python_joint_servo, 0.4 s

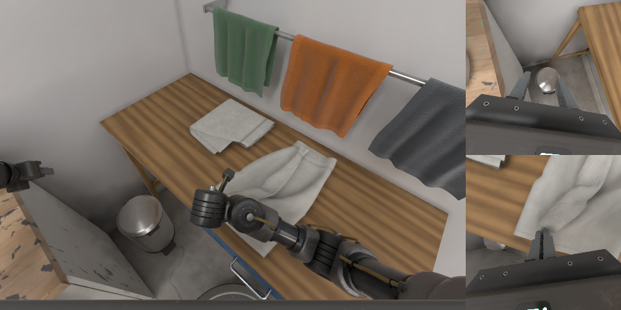R joints 25 -1 -64 107 -16 -113 91, 418 32 904, 48 -11 -87, -22 -98 0, 4. L joints 5 49 23 100 -82 -49 95, 484 606 958, 54 21 -82, 36 -93 0, 50. Torso joints 830. Base. Head 0 52. Camera 125 1 1519, 61 0 -79, 0 -100 0
right.servo_j([0.444, -0.012, -1.122, 1.871, -0.287, -1.964, 1.588])
right.gripper.move(0.004)
left.servo_j([0.090, 0.858, 0.401, 1.742, -1.426, -0.847, 1.665])
left.gripper.move(0.050)
torso.move(0.830)
base.move(0.000, 0.000, 0.000)
head.move(0.001, 0.909)

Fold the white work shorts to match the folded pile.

right.servo_j([0.452, -0.092, -1.080, 1.668, -0.201, -1.940, 1.688])
right.gripper.move(0.000)
